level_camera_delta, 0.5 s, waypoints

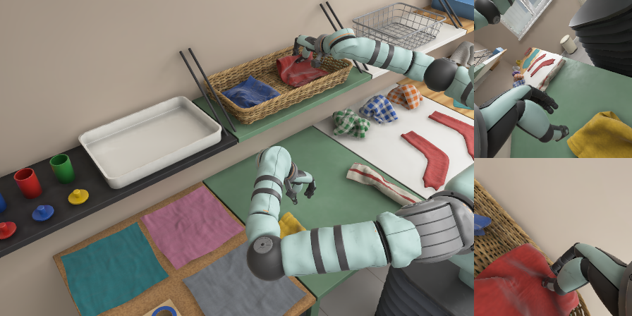R 164 625 1233, -31 86 41, -52 -51 68, 0, tips 11 27 104, 15 41 105, 2 39 106. L 152 866 839, 0 100 0, -84 0 -55, 34, tips 13 -16 104, 18 -63 106, 4 -63 106. Base. Camera 1028, -3 65 76, 100 4 0

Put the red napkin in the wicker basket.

R495511505502500502501t503517494i502489495m502493496 L500500500500500500499t500500501m500500500 B500500500
